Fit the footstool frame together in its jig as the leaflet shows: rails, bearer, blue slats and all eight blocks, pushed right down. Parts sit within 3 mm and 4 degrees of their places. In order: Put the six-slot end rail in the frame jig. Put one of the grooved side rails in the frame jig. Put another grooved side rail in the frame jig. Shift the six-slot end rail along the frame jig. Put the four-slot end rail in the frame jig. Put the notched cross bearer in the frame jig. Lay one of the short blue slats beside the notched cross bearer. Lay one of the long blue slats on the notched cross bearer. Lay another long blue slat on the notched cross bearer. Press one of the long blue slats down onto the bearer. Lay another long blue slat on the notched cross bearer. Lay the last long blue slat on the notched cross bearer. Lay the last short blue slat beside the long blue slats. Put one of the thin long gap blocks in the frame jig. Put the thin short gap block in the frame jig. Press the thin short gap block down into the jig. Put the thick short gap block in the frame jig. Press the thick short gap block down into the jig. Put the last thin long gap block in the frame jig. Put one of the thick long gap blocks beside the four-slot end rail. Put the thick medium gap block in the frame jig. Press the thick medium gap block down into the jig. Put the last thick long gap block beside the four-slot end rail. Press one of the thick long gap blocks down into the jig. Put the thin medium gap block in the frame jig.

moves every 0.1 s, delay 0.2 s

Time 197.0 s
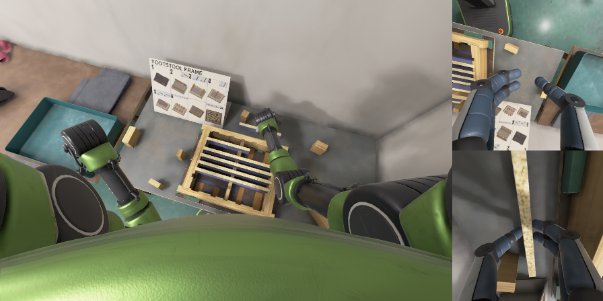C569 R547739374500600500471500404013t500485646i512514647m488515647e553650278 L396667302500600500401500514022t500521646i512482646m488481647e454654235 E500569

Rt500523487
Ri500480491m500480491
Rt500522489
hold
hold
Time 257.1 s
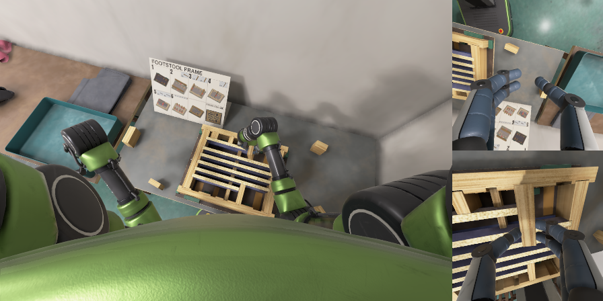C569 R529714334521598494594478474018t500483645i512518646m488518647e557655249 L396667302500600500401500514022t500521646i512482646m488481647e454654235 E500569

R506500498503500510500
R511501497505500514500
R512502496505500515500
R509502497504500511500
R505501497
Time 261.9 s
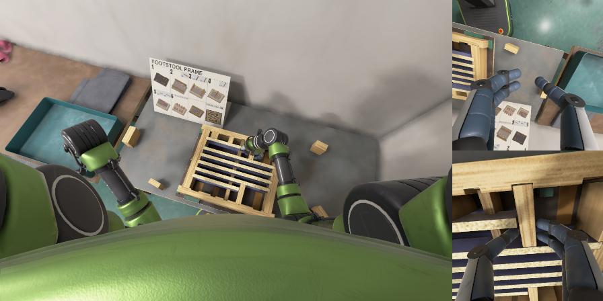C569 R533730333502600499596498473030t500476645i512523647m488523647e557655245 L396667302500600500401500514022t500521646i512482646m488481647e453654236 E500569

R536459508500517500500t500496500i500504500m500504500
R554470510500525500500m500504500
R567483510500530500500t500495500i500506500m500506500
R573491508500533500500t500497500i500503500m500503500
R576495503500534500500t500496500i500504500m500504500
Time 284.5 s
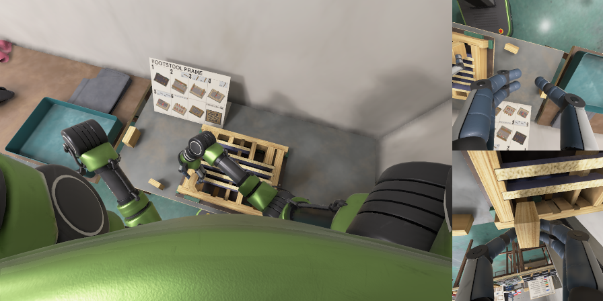C569 R466711298504591459596485475030t500477644i512524647m488524647e545653259 L396667302500600500401500514022t500521646i512482646m488481647e454654236 E500569

R501504499500499501500
R502507499
R502509499
R502508500
hold
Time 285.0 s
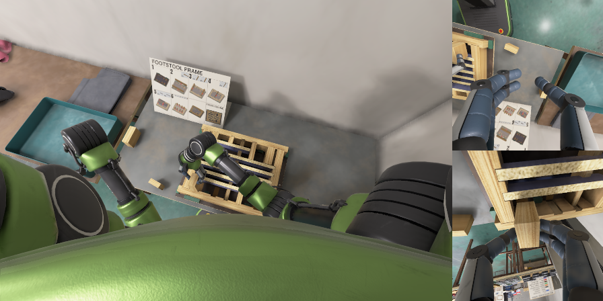C569 R466712297504591459596485476030t500477644i512524647m488524647e546653259 L396667302500600500401500514022t500521646i512482646m488481647e454654236 E500569

R501501502
R501500502
R501500499504500499500
R499502493511500497500
R498502490514500496500
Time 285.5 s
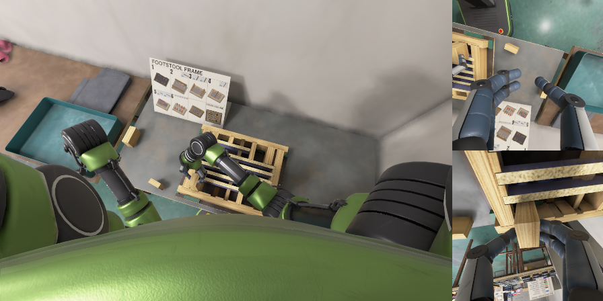C569 R466714298504591459596485476030t500477644i512524647m488524647e545653259 L396667302500600500401500514022t500521646i512482646m488481647e454654236 E500569

R497501491511500497500
R497499495t500521492i500479492m500479492
R497499498
R499500498501500502500
R502501498502500505500
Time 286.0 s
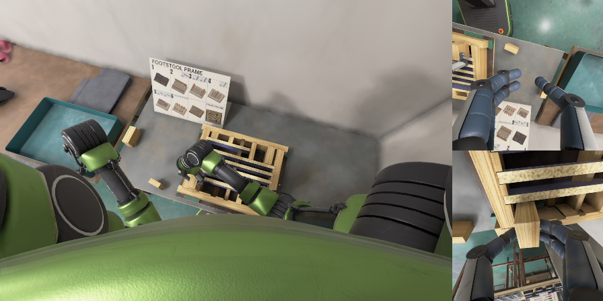C569 R465715296507596472595485474030t500477644i512524646m488524646e547654256 L396667302500600500401500514022t500521646i512482646m488481647e454654236 E500569

R505502497503500508500
R508503496503500510500
R508502496503500509500
hold
R503500499501500503500
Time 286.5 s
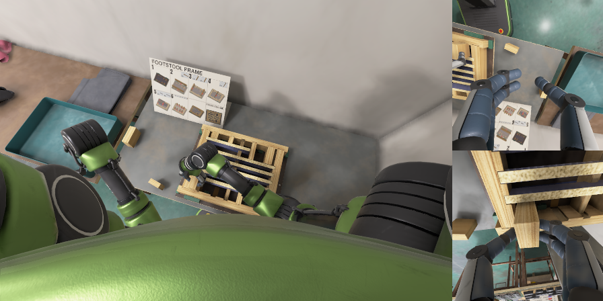C569 R466716296500597474596493474030t500476645i512523646m488523646e551654253 L396667302500600500401500514022t500521646i512482646m488481647e454654236 E500569

R501500499
hold
hold
R501507499500500501500
R501514499500500502500
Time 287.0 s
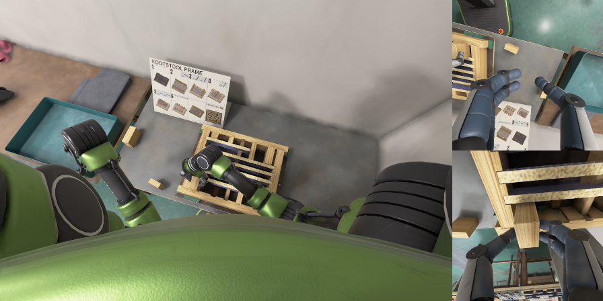C569 R467716295496597475597497474030t500476645i512523646m488523646e554655251 L396667302500600500401500514022t500521646i512482646m488481647e454654236 E500569

R502521499
R501523499
R501523499
R501522500
R501515500
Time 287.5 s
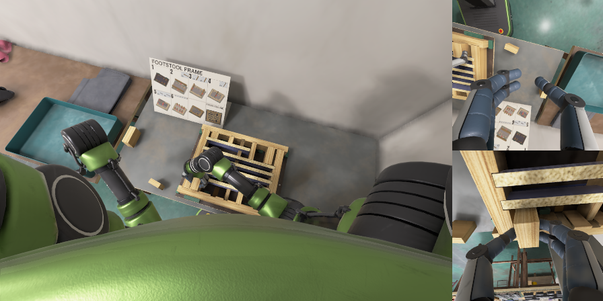C569 R467722295494597475597499474030t500476645i512523646m488523646e554655251 L396667302500600500401500514022t500521646i512482646m488481647e454654236 E500569

R501509500t500517495i500485495m500485495
Rt500506499i500495499m500495499
Rt500499500i500501500m500501500
Rt500498500i500502500m500502500
Rt500496500i500502500m500503500
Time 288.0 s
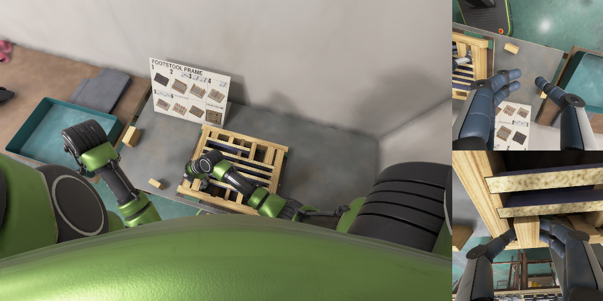C569 R467727296494597475597499474031t500476645i512524646m488524647e553655252 L396667302500600500401500514022t500521646i512482646m488481647e454654236 E500569

Ri500502500
hold
Rt500495501
hold
Rt500494501
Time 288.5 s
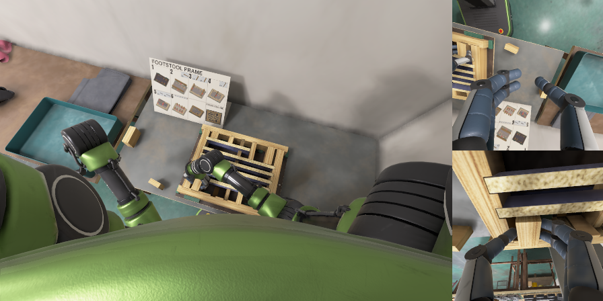C569 R467727296494597475597499474036t500475644i512528647m488527647e553655252 L396667302500600500401500514022t500521646i512482646m488481647e454654236 E500569

R500498499
R499488500t500493501
R501478499t500493501
R512478493
R524488487t500501500m500501500
R525504486i500501500
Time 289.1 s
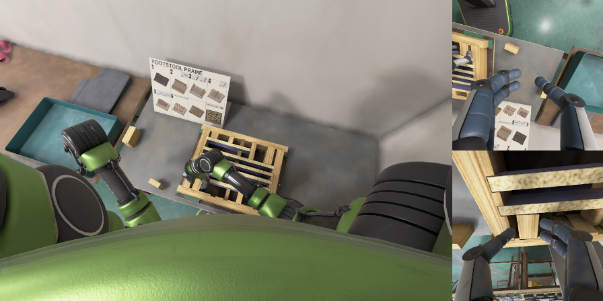C569 R467725296494597475597499474041t500469645i512528647m488528647e553655251 L396667302500600500401500514022t500521646i512482646m488481647e454654236 E500569

R516516491
R507518496m500501500
R502515499
hold
Rt500499501
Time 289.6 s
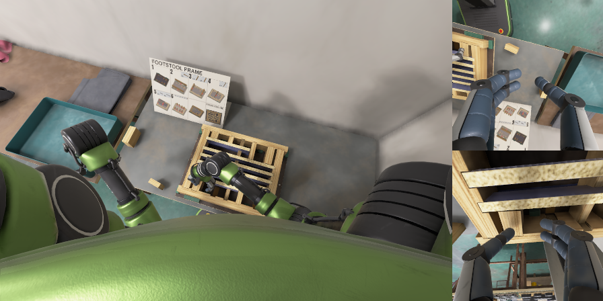C569 R474725293494597475597499474041t500470645i512529647m488528647e559655247 L396667302500600500401500514022t500521646i512482646m488481647e453654236 E500569

hold
Rt500497502
Rt500496502
hold
R502500499t500495501 L500498501t500503500i500496501m500497500
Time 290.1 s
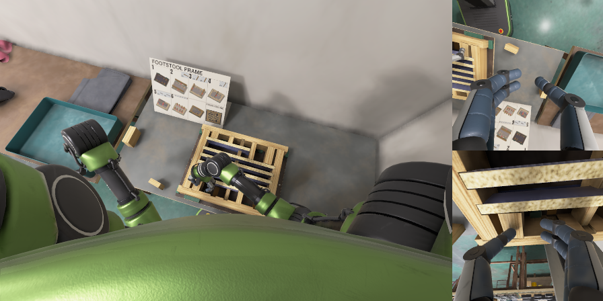C569 R474726293493597475597500474039t500472645i512529647m488529647e559655248 L396667302500600500401500514022t500521646i512482646m488481647e454654236 E500569

R502491499 L499495502
R502474499500501499500t500495501 L497494507t500505500i500494501m500494500
R502451500t500498501 L495495514500501500500i500496500
R508434503500503500500t500501500 L491500523500502500500t500505500i500494500m500494500
R517425509501505499500t500502499 L488506530
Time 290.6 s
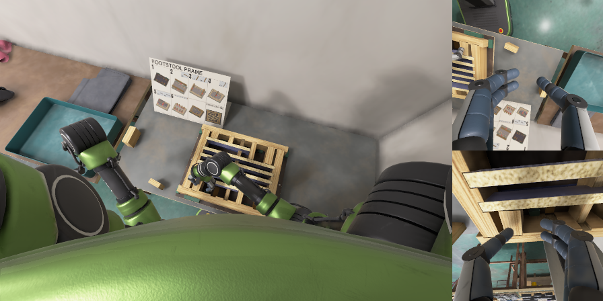C569 R474722292494597475596500474044t500468646i512529647m488529647e560655247 L396666303500600500401500514030t500525646i512477647m488477647e453654237 E500569

R531428515501508499500t500502499 L486512536500503500500t500506500i500494500m500494500
R545435522502512498500 L485516540
R557446527502516498500 L484518542501503500500t500506500i500494500m500495500
R566457529503519498500 L484520542501503500500
R572467529503520498500 L484521541501503500500
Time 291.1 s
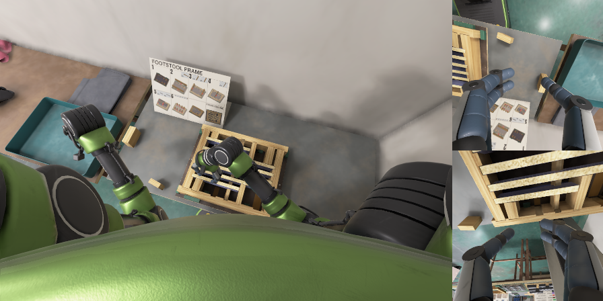C569 R484695298492597478593500464042t500469645i512529647m488529647e563654243 L390670316500600499401500517045t500532646i512470647m488470647e447655247 E500569

R576474527504521497500 L484521540501503501500
R579478525504522497500 L484522539501503501500
R581480522504523496500 L485523540501503501500
R582482518503523496500 L485525539
R582482514503523495500 L485526538500503500500
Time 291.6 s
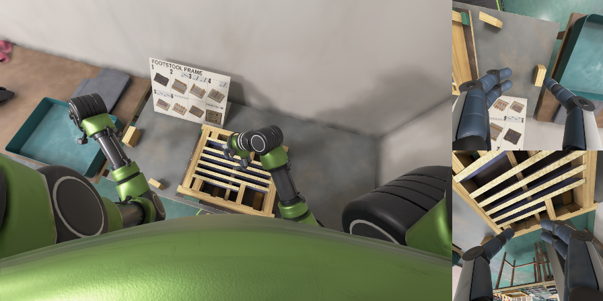C569 R509683309488598484581500442042t500469645i512529647m488529647e565653233 L384678331500600500402500520051t500535646i512466647m488467647e440654258 E500569

R583482510503523495500 L485529537
R584482506503524495500 L486531535501503500500
R584482501503524495500 L488534532
R584482497503524495500 L489537529501502500500
R584481492502524494500 L491540525501502501500
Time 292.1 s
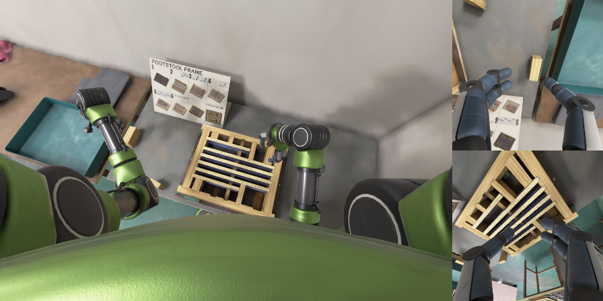C569 R544675316489599493556500417042t500469645i512529647m488529647e557652225 L377690348500600499403501524051t500535646i512466647m488467647e435651269 E500569

R584482489502524494500 L492542522
R583482485501524494500 L493544517
R583484481501523494500 L495544514501501500500
R581486477500523495500 L497541509
R579491473500522495500 L498534505
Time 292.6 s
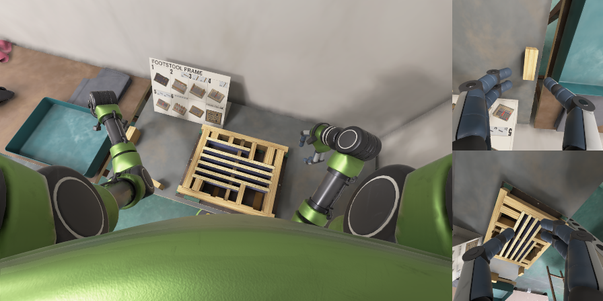C569 R574668314493600499530501404042t500469645i512529647m488529647e548652230 L373705357500600499403500526051t500535646i512466647m488467647e431648276 E500569

R568498474500519495500 L499527502
R551506479500514496500 L499521501
R532509486499509497500 L500515500
L500509499
R507504497
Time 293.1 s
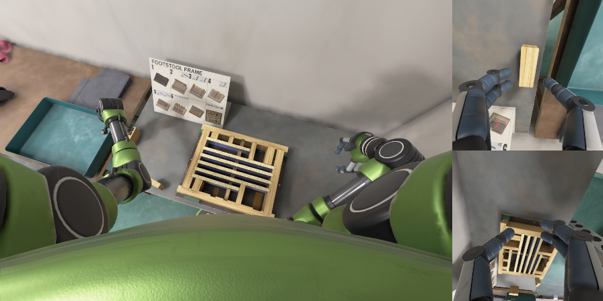C569 R603666305499600501501501400042t500469645i512529647m488529647e547654240 L372720360501600500404501527051t500535646i512466647m488467647e429647280 E500569

hold
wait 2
L501499499
hold
L501499499
L501499499
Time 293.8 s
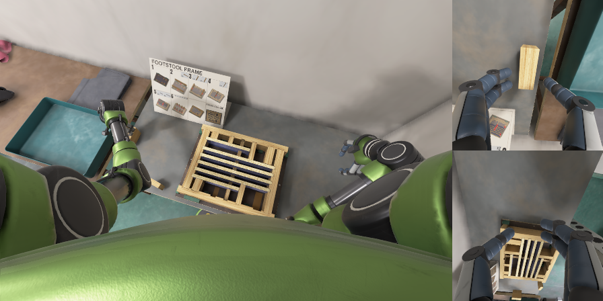C569 R606668304500600500498500400042t500469645i512529647m488529647e547654240 L372721360500600500404500527051t500535646i512466647m488467647e428646281 E500569

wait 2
L501504499
L500510499500501500500
L500520500
L500527500t500495500i500505500m500505500
L500527500i500506500m500506500
L501523499t500494500
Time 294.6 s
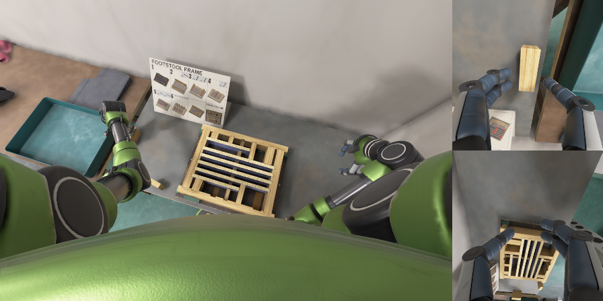C569 R606668304500600500498500400042t500469645i512529647m488529647e547654240 L372724360500600500404500527051t500535646i512466647m488467647e428646281 E500569

Lt500494500i500506500m500506500
L501506499t500494500i500506500m500506500
Lt500494500i500506500m500506500
Lt500499500i500506500m500503500
Lt500494498i500504498m500505498
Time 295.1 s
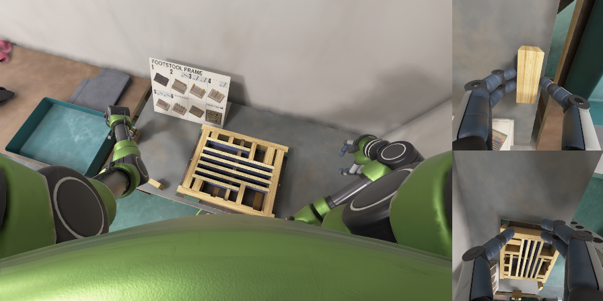C569 R606668304500600500498500400042t500469645i512529647m488529647e547654240 L372733360500600500404500528035t500527646i512474647m488475647e427644284 E500569

Lt500485494i500511496m500512496
Lt500476491i500517494m500518494
Lt500474489i500519493m500520493
hold
Lt500476490
Li500520493
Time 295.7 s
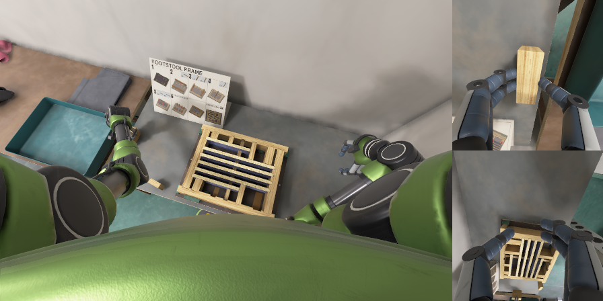C569 R606668304500600500498500400042t500469645i512529647m488529647e547654240 L372733360500600500404500528030t500524645i512477647m488477647e427644284 E500569

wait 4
L499499499500500501500
hold
hold
hold
L500491499
L500481499
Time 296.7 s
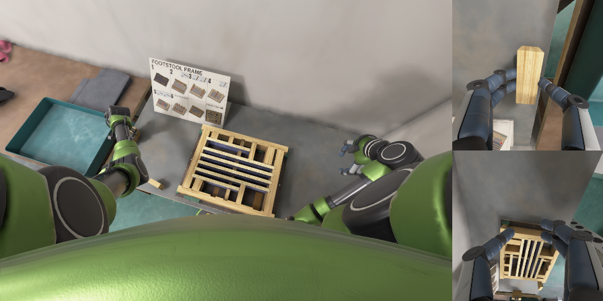C569 R606668304500600500498500400042t500469645i512529647m488529647e547654240 L372733360500600500404500528030t500524645i512477647m488477647e427644284 E500569

L500462499
L501444499
L505430497500498500500
L511427494500494500500
L528440485500485500500
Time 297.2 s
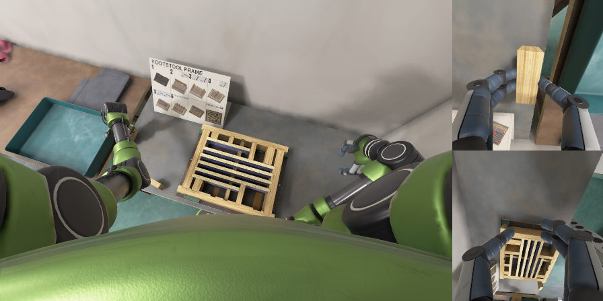C569 R606667304500600500498500400042t500469645i512529647m488529647e547654240 L372724360499600500404500528030t500524645i512477647m488477647e428646281 E500569

L545457477501476500500
L559475470501469500500
L564486467501466501500
L566493465500464501500
L567497466500463501500
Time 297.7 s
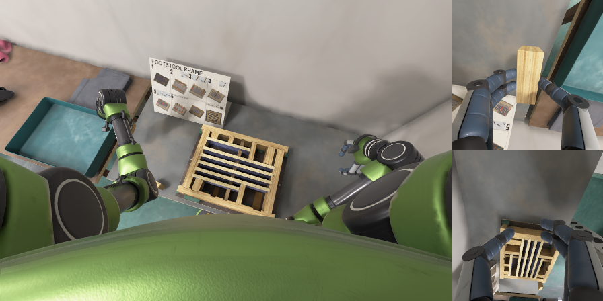C569 R606667304500600500498500400042t500469645i512529647m488529647e547654240 L381703356499600501401499511030t500524645i512477647m488477647e435650273 E500569

L568499470502463502500
L568500477506465502500
L567501492514470501500
L567503508521474499500
L567503518525476496500
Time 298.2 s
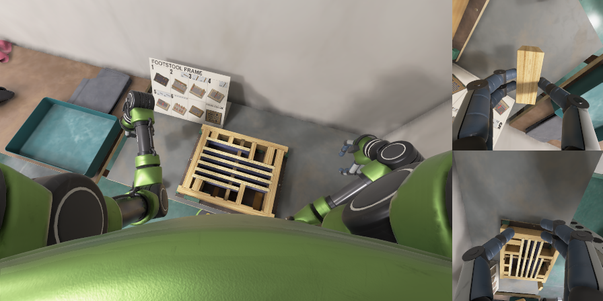C569 R606668304500600500498500400042t500469645i512529647m488529647e547654240 L410700344496600504409498459030t500524645i512477647m488477647e444653264 E500569

L567504521526476492500
L567504518524475487500
L567504513521473482500t500477491m500521492
L567504507517471479500
L566503501513469476500
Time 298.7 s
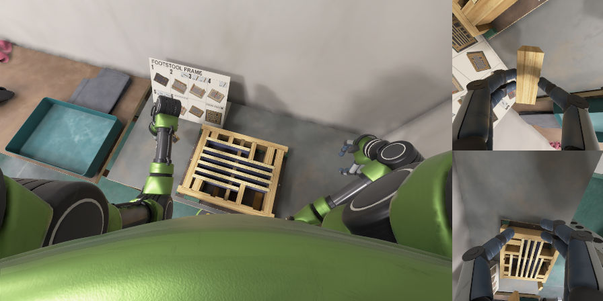C569 R606668305500600500498500400042t500469645i512529647m488529647e547654240 L436701350494594533429519433030t500524645i512477647m488477647e447654258 E500569

R500499498 L564503494508467475500
L562503487503466475500
L560502480498466475500
L559502474493466476500
L556501467488467477500
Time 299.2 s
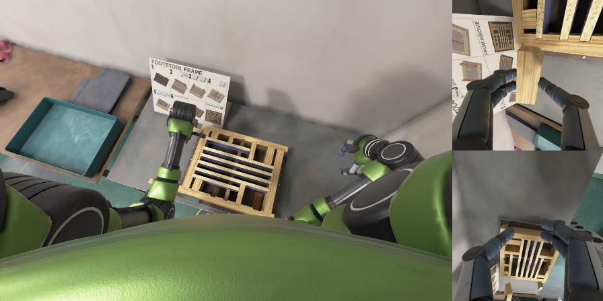C569 R606668304500600500498500400042t500469645i512529647m488529647e547654240 L462703352503587549472548417030t500524645i512477647m488477647e448654255 E500569

L554501461484468479500
L551500454480469482500
L548498448478471485500
L545497443475474489500
L541496438474477493500
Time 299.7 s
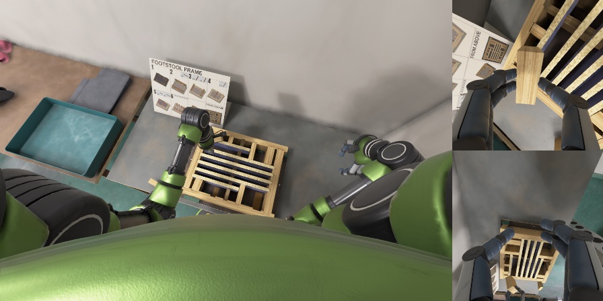C569 R606668304500600500498500400042t500469645i512529647m488529647e547654240 L485703340509591540525536410030t500524645i512477647m488477647e448655252 E500569

L536495434473480497500
L532494430473482501500
L527494428474484506500
L525494427475485509500
L533496434480481508500
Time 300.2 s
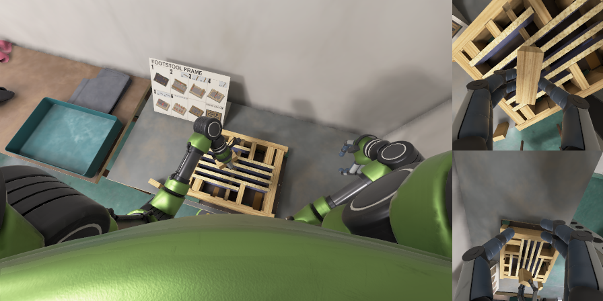C569 R606668304500600500498500400042t500469645i512529647m488529647e547654240 L501702315509599510555504417030t500524645i512477647m488477647e447655248 E500569

L545498444486474505500
L557501454492468502500
L562504460495465500500
L562509464497465499500
L557514468498467498500
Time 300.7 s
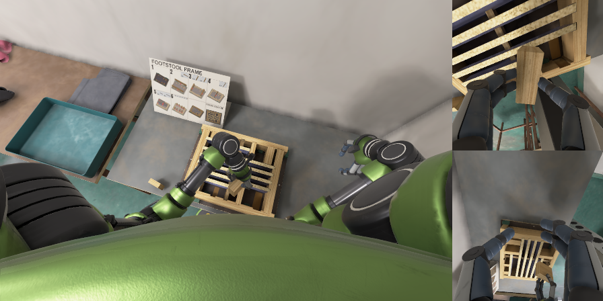C569 R606668305500600500498500400042t500469645i512529647m488529647e547654241 L516701291501599487577491437030t500524645i512477647m488477647e445655245 E500569

L543518476498475498500
L526520485499485498500
L512516492
L504510496500497499500
hold
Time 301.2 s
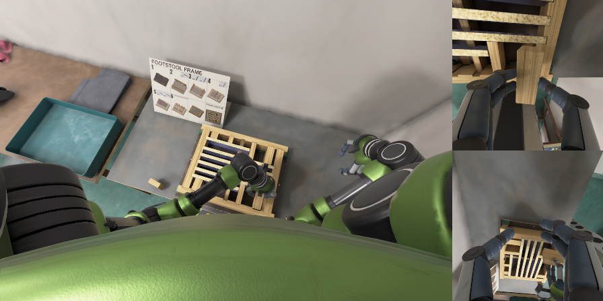C569 R606668305500600500498500400042t500469645i512529647m488529647e546654241 L537706281507599486595489471030t500524645i512477647m488477647e444655245 E500569

L500501499500499499500
hold
hold
L499503500501500502500
L498507500501500503500
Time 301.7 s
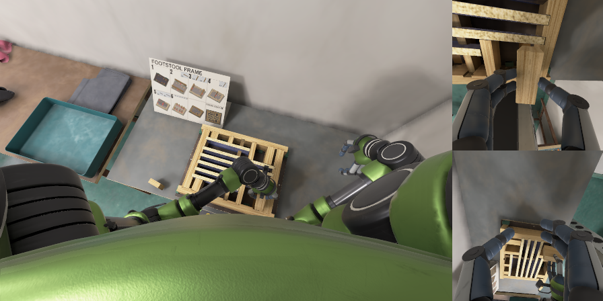C569 R606668305500600500498500400042t500469645i512529647m488529647e547654241 L538708280509599486596488474030t500524645i512477647m488477647e444655245 E500569

L499509500501500503500
L499509500
L499506500
L500503501t500478492
L500500502
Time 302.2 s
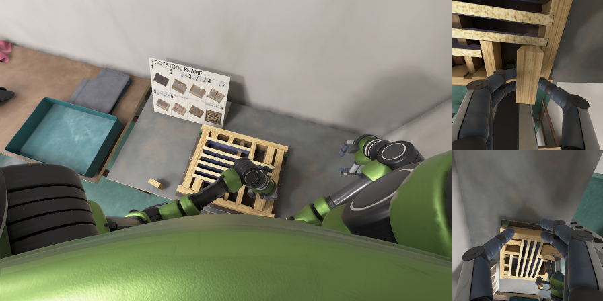C569 R606668305500600500498500400042t500469645i512529647m488529647e547654241 L538711280506599487596491474030t500524645i512477647m488477647e445655246 E500569

L500500502501500500500
L499502498506500498500
L497504493510500497500
L496504492510500497500
L496503494
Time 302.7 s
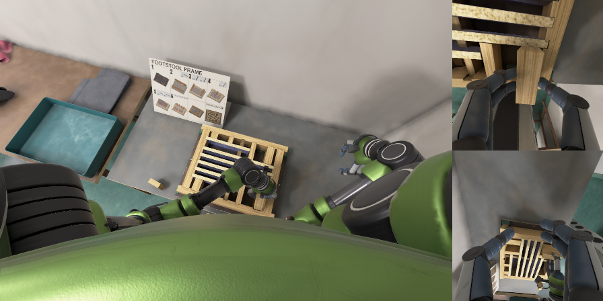C569 R606668305500600500498500400042t500469645i512529647m488529647e547654241 L538712281506599488596491474030t500524645i512477647m488477647e445655246 E500569

L496500497
L496500499501500500500
L499500499501500503500
L503501498502500506500
L506502497503500509500
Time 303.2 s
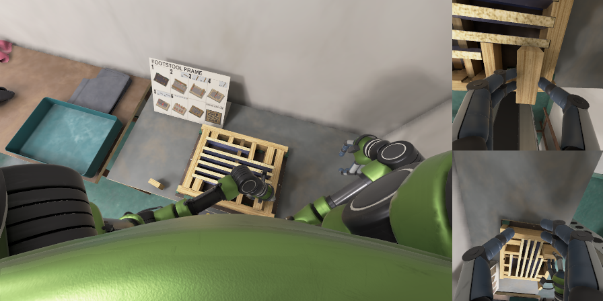C569 R606668305500600500498500400042t500469645i512529647m488529647e547654241 L537713279508600497596491473030t500524645i512477647m488477647e440655243 E500569

L507503496503500510500
L505502497503500508500
hold
hold
L500499499
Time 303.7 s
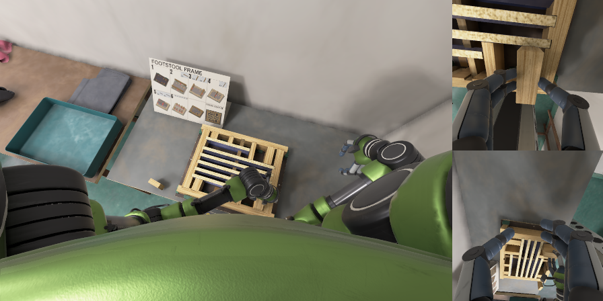C569 R606668305500600500498500400042t500469645i512529647m488529647e546654241 L539714278498600500596502473030t500524645i512477647m488477647e445655246 E500569

hold
hold
L499507499
L499515499501501500500
L499522499
L499524499
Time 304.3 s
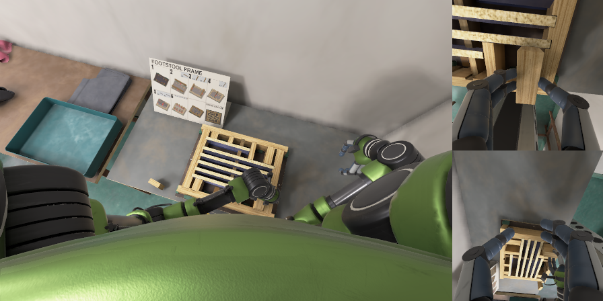C569 R606668305500600500498500400042t500469645i512529647m488529647e547654241 L539715278496600501596504473030t500524645i512477647m488477647e446655247 E500569

L499525500501500500500
L499524500
L499517500
L499510500t500483495i500516495m500516495
Lt500494499i500506499m500506499
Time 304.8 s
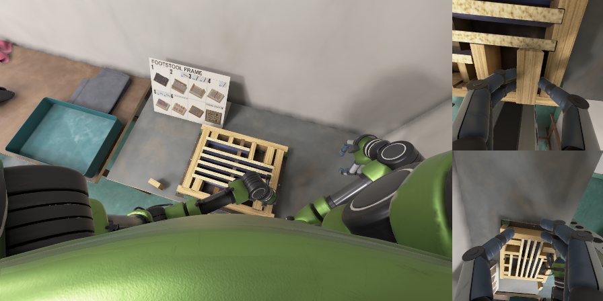C569 R606668305500600500498500400042t500469645i512529647m488529647e546654241 L539724278496600502596504472030t500524645i512477647m488477647e447655247 E500569

Lt500501500i500499500m500499500
Lt500502500i500498500m500498500
Lt500503500i500497500m500497500
Lt500504500i500497500m500497500
hold
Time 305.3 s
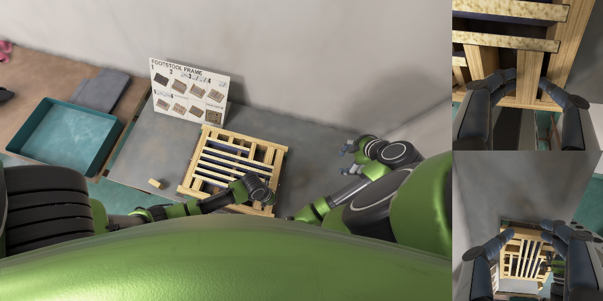C569 R606668305500600500498500400042t500469645i512529647m488529647e547654241 L539727278496600502596504472033t500525645i512475647m488475647e447655247 E500569

Lt500504500
Lt500504500
Lt500504500
L500499499t500504500
L500491499t500504501
L497484500t500505501
L486484503
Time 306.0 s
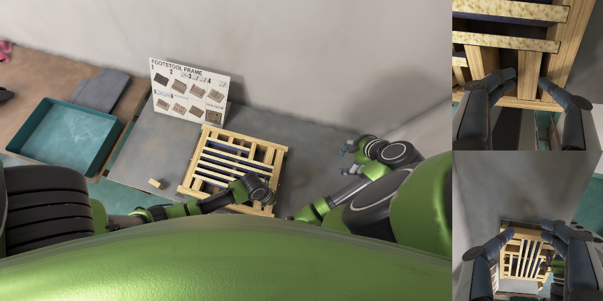C569 R606668305500600500498500400042t500469645i512529647m488529647e547654241 L539727279496600502596504472038t500528644i512472647m488472647e447655247 E500569

L474491506t500499500i500499499m500499499
L474502505
L483510503i500499500m500499500
L493512501
L498511500
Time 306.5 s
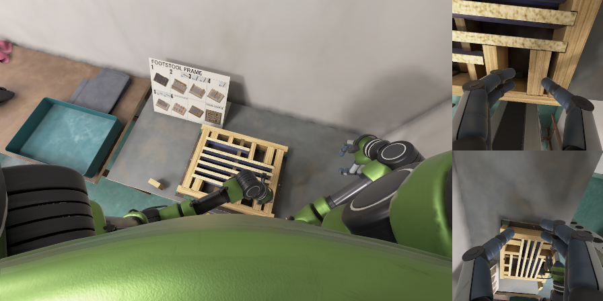C569 R606668305500600500498500400042t500469645i512529647m488529647e546654241 L533723280496600502596504472042t500531645i512472646m488472646e442655245 E500569

hold
hold
Lt500501501
hold
hold
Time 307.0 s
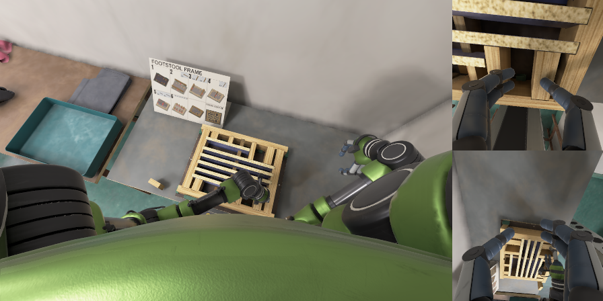C569 R606668305500600500498500400042t500469645i512529647m488529647e546654241 L532726280497600502596504472041t500529645i512471647m488471647e442655245 E500569

L498493500t500499500i500502499m500502499
L497483501t500496499i500505499m500505499
L494466508500497501500t500493499i500506499m500506499
L488455518499494501500t500500501i500500501m500500501
L475459535498489501500t500503501i500498501m500498501
